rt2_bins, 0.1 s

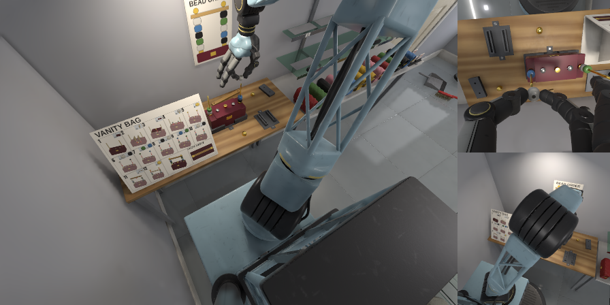R 598 -231 260, 0 5 -100, 13 99 5, 16, tips 0 -21 175, 30 100 174, 0 19 177, -30 94 177. Camera -1 170 800, 44 -25 -86, -49 -87 0

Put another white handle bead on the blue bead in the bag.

0 128 128 127 128 128 128 252 128 128 128 128 128 128 128 128 128 128 128 128
